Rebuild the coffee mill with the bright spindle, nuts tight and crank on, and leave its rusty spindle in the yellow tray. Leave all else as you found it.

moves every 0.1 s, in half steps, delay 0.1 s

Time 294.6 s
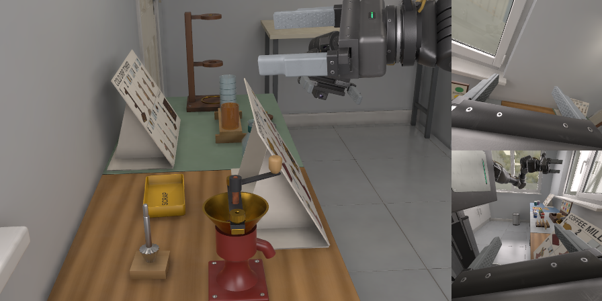C522 R562585546506507400404473493110e622574639 L511527407403507525522475594110e594550337

hold
R500494500 L500494500
R500480500e500482500 L500480500e500482500
R500464500e500462500 L500464500e500464500
R502452501e500452500 L502450501e498452499
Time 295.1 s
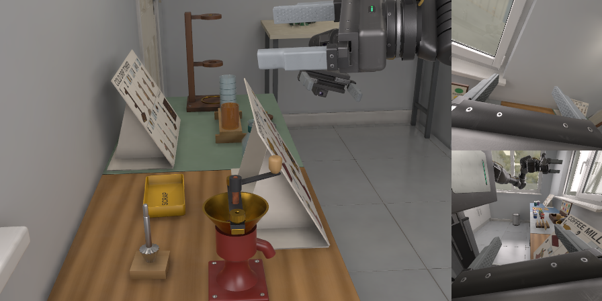C522 R561581546506507400404473493110e621570639 L510523407403507525522475594110e593547337

R502444501e502450501 L502444501e495446503
R500444500e500450500 L500444500e496446501
R500452500e500452500 L500452500e500452500
R500464500e500456500 L500464500e507460498
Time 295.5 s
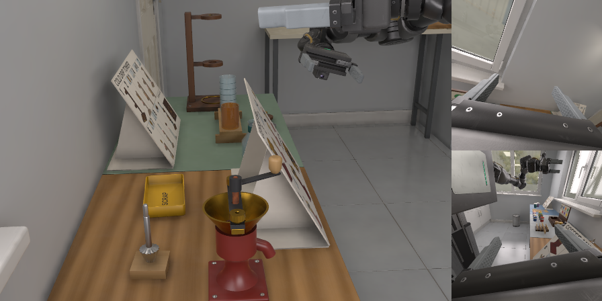C522 R562570546506507400404473493110e622560639 L511512407403507525522475594110e593536337

R500480500e500470500 L500480500e507476498
hold
hold
hold
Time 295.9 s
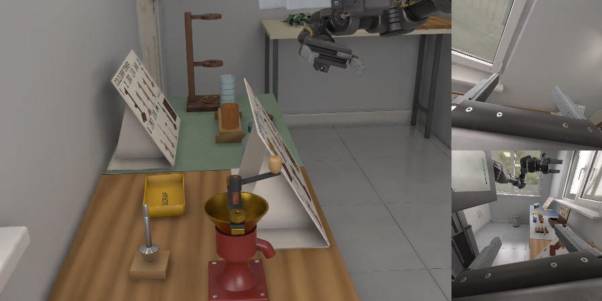C522 R562568546506507400404473493110e622556639 L511510407403507525522475594110e593533337

L500498500
hold
B502500502
B511500513
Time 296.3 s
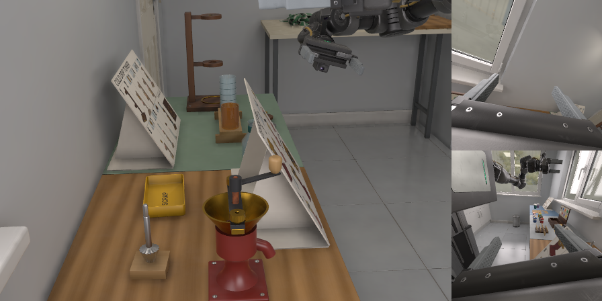C522 R561568546506507400404473492110e621556639 L511510407403507525522475594110e593533337

B526501531
R492502498 L490504497 B539502548
R487504494 L486508493 B547502556
B548502556
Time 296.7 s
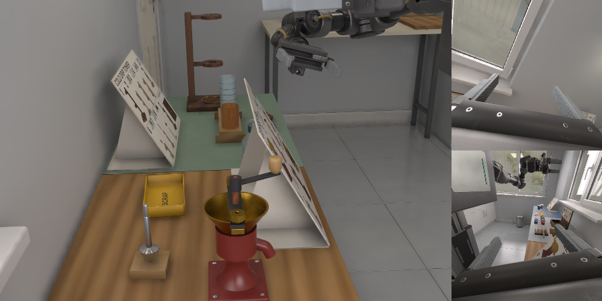C522 R539568534518507402406473480110e587557634 L507510390401507512510475596110e598533330

R501498498 B544502552
B533501540
B518501521
hold
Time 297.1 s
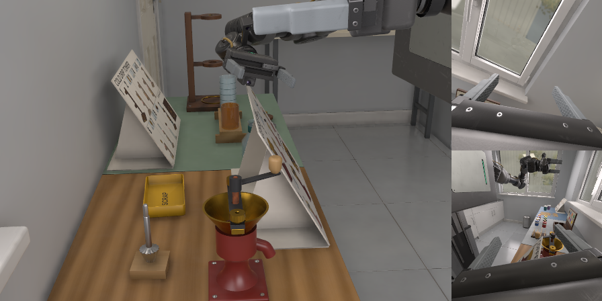C522 R519568519530507405409473469110e555557624 L504510372400507500498475597110e603533325

R508498507 L507494509
R506498506
hold
hold
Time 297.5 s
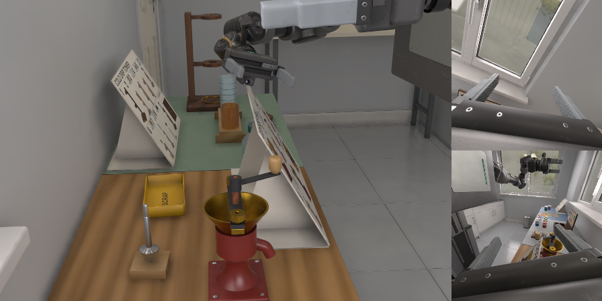C522 R520568520530507405409473469110e555556625 L505509373400507500499475597110e602533325

hold
hold
hold
L502500501
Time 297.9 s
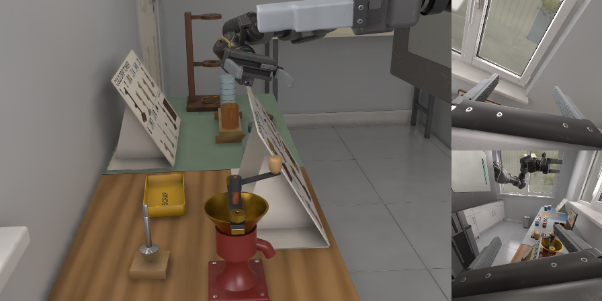C522 R520568520530507405409473469110e555556625 L505509373400507500499475597110e602533325

hold
R498502499502500497497 L498502503501500498494
R496504500513504487500 L493500519501500491500
R492506502522506478500 L488500537502498485500
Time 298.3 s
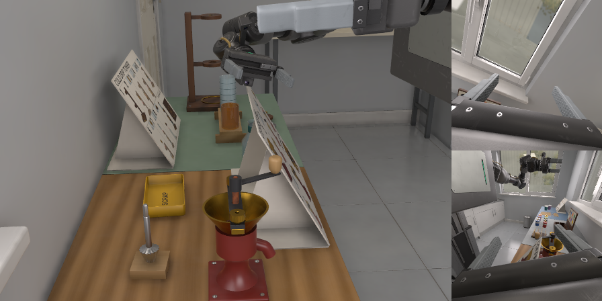C522 R520568519530509405408478469107e555556625 L504510374400509500498474597104e598531326

R488508505527506474494 L484500546502498480490e411420521
R488510505525508473500 L483502544502498480500e448394518
R490508501521510476500 L489502538502496480500e472382516
R494506499522510478500 L494502534501496482500e481384521
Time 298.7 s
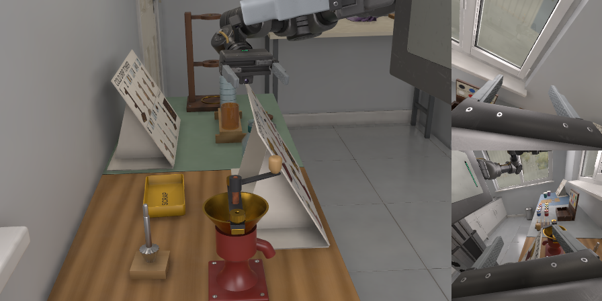C522 R517570520527520406404500472101e553554625 L501511383403522499493473596094e585512329

R494506499522510478500 L494504534501496482500e482392527
R490508501520510477500 L490506536501498482500e478408533
R489510503520510477500 L487506538501498482500e475416539
R486512504530516469495 L486516555503496476491e460404555
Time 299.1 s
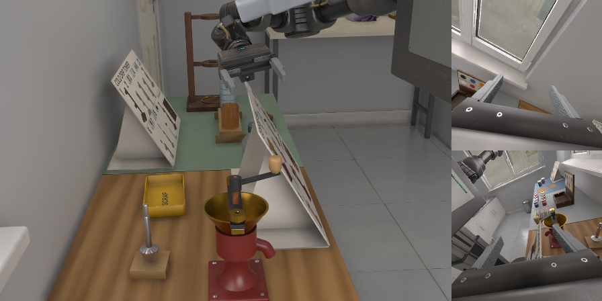C522 R515572520525530408404520481101e551553624 L499511391406534497488473596094e581493336

R479516504546530450500 L487536585504494463500e437374598
R474522505558546437489 L491560609503492455486e428362629
R469524509563558433500 L497584612501490459500e432378643
R468524511561566436495 L503600604501490463495e438402647
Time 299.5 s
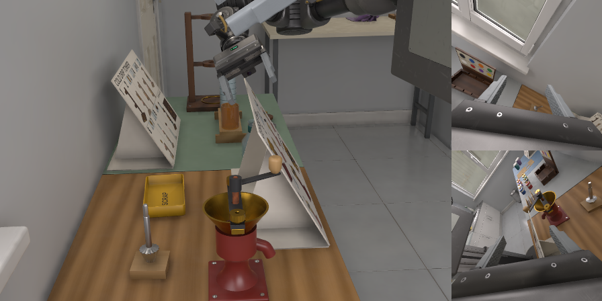C522 R510576521516555418421557522090e544550621 L497523411418557494476476594080e568467359

R469522509555572442500e455462478 L508606593502492469500e445426648
R468520507552580447494e455436482 L511606588502492469496e437460642
R468520507549586452500e452428479 L512606586501492470500e426502626
R466520510543592458495e451424473 L512608590501494470495e419532613
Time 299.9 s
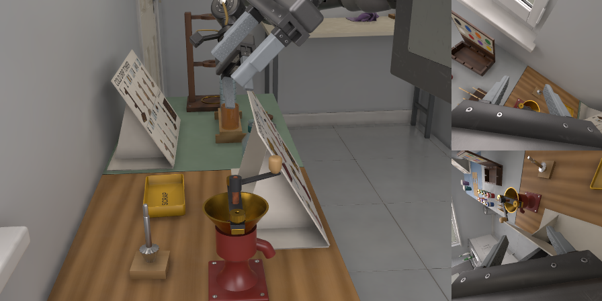C522 R504580523502579438474560575079e534539616 L499545429433574489465482592071e554459389

R466520510539596465500e450420466 L510608592501492470500
R467518513535600472494 L510606592501492470496
R468516511530604481500 L512606593501492470500
R468514511526606488495 L513604592501492470496
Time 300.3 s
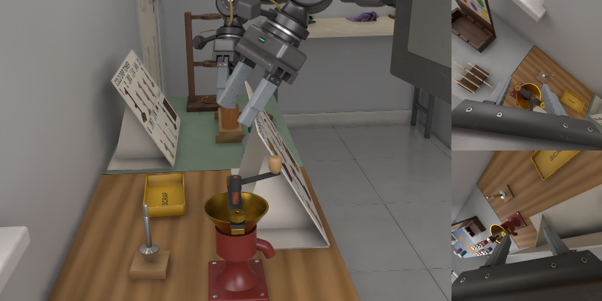C522 R497584526485592465544538581068e523527607 L501567449451586486457490590062e539470411

R468514511519606495500 L511600588500492472500
R471512510515596502497e463322418 L510588578498492476500
R478508510510576506500e475326420 L509566559499494483500
R483504518509560505500e486368434 L508540537502498489500
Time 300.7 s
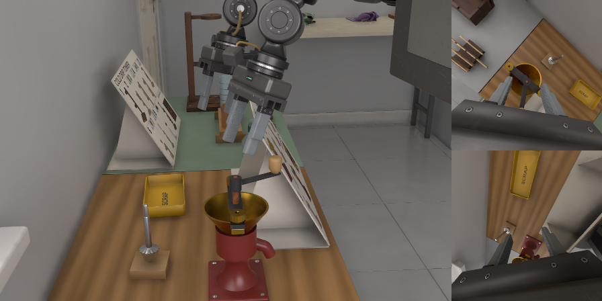C522 R491587527471595488584531544060e515506592 L503585465468593482450500587058e532485428

Re495442465
R501502503502508501500 L501504503501500498497
R501502503
hold
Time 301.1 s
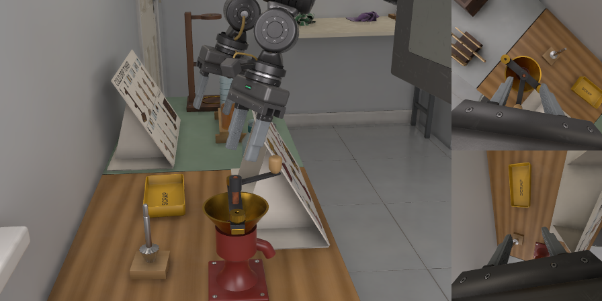C522 R490587528468595495589532532060e514499588 L504588466470594483450500587055e531487429

hold
hold
hold
hold
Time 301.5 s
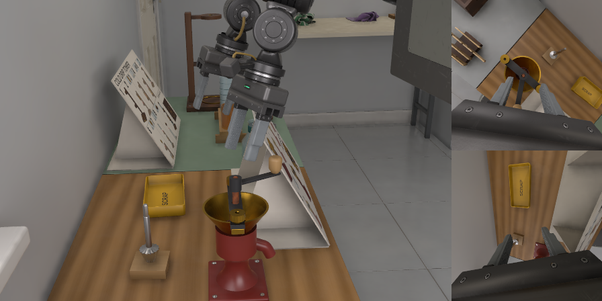C522 R490587528468595495589532532060e514499588 L504588466470594483450500587055e531487429

L497522494500500500496
L493544484500500500491e489526498
L489558479
L490554482
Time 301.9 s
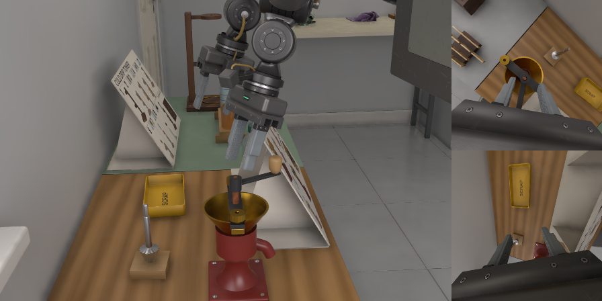C522 R490587528468595495589532532060e514499588 L502595464470594483450500587046e529492429

L494544487
L495528492e490532489
L497516498e491530488
L498510499500500500460e493524491
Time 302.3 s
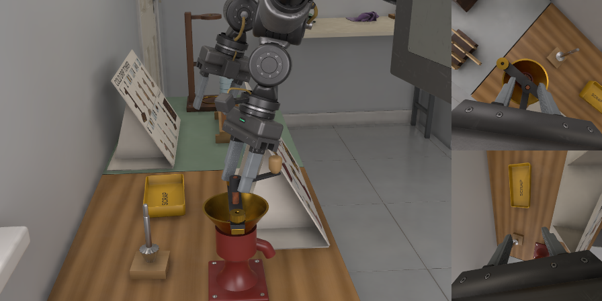C522 R490587528468595495589532532060e514499588 L501602462470594483450500587046e527499427

L498504499499500502460e497510494
L501502498499500502460
L502500501500500500470
hold
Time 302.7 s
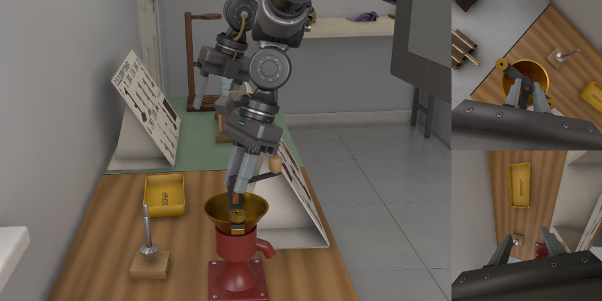C522 R490587528468595495589532532060e514499588 L501602462470594483450500587023e526500427

hold
L503498499
L503484499
R502500497498504499497 L503466499
R507504476494520494500 L502448497
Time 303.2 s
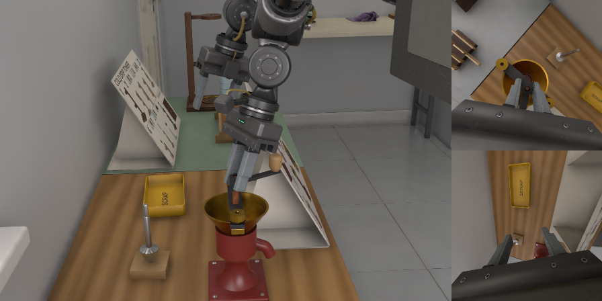C522 R490587528468595495590532531060e514499587 L501599462470594483450500587023e527498426

R514512448488542488500 L505440487
R519520413483568481500 L513444447500504500500
R522526388482588475491e459506381 L522454404500506500500
R526530374483600474500e467496360 L529466376501508498500
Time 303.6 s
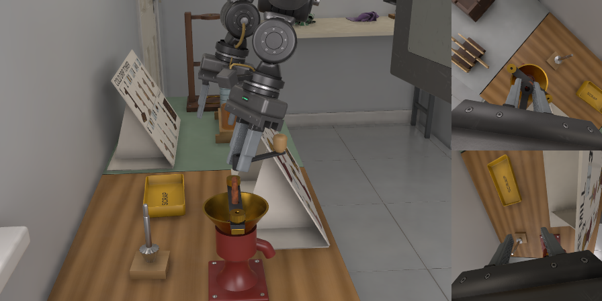C522 R493591513478598496597521487048e507500570 L503588453469593483453500588023e530489415

R528530370488604474495e475506362 L535472367501508498500
R529528376491602476500e482526373 L534474369500508500500
R530528387493598477500e489540389 L534474372498506499500
R521522413496578484500 L533474373498506499500
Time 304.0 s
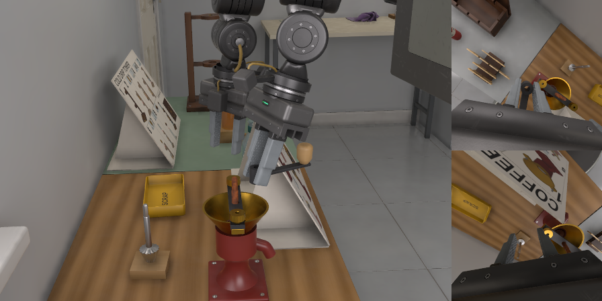C522 R499597488495600500565503424043e503504543 L510583426468594485458500591023e538483387

R514514441498554487500 L534474372498508499500e580486366
R507506469499528495500 L533474373500508500500e592492368
R504502489501510498497 L532478384500506500500e595502379
R500500500500500500497 L525482410500506500500e580508408
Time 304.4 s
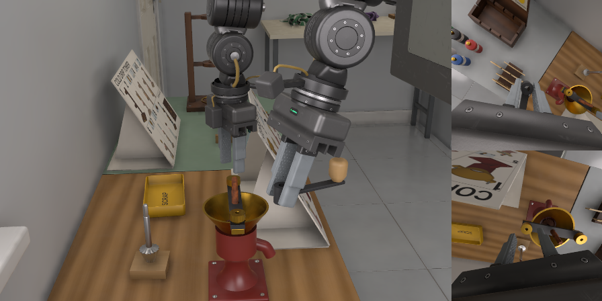C522 R501599479500600500544500410040e503508535 L516578400467594487463499593023e555482360

L519486437
R498500503 L508492467
hold
hold
